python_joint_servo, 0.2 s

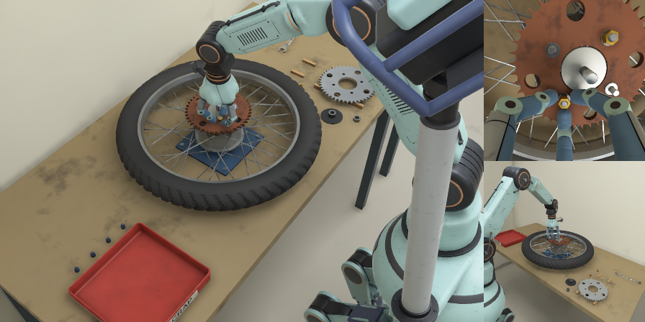R joints -11 24 92 -9 51 143, 516 83 146, 8 -7 -99, -60 -80 1, 19, tips 0 -18 147, 15 8 147, -15 9 147. Torso joints 194. Base. Camera -168 777 1083, 44 -49 -75, -76 -66 -1
arm.servo_j([-0.197, 0.415, 1.599, -0.155, 0.891, 2.500])
arm.gripper.move(0.019)
arm.move_thumb(0.000, -0.018, 0.147)
arm.move_index(0.015, 0.008, 0.147)
arm.move_middle(-0.015, 0.009, 0.147)
torso.move(0.194)
base.move(0.000, 0.000, 0.000)

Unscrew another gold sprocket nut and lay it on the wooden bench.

arm.servo_j([-0.198, 0.415, 1.601, -0.156, 0.888, 2.498])
arm.gripper.move(0.017)
arm.move_thumb(0.000, -0.015, 0.147)
arm.move_index(0.013, 0.007, 0.147)
arm.move_middle(-0.013, 0.008, 0.147)
